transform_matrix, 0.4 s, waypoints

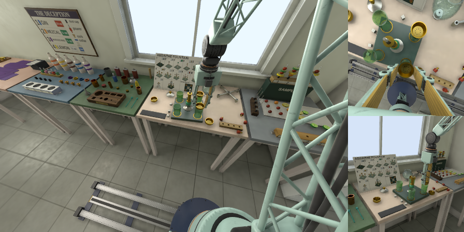R 640 201 146, 0 0 -100, 26 -96 0, 57. Base. Camera 56 229 660, 64 16 -75, 25 -97 0
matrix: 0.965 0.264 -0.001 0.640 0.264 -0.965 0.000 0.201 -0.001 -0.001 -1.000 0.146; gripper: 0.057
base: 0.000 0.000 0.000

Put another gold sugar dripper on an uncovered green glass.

matrix: 0.963 0.269 -0.004 0.640 0.269 -0.963 -0.002 0.201 -0.004 0.001 -1.000 0.132; gripper: 0.070
